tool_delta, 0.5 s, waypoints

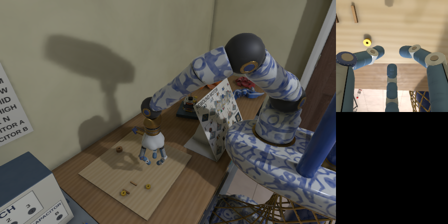R -60 573 543, -1 100 0, 88 1 47, 28, tips 0 -22 147, 19 11 147, -19 11 146. Base. Camera 681, 0 53 85, 100 0 0

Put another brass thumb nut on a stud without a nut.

R458447553499500477501t500499500i500500500m499500500 B500500500
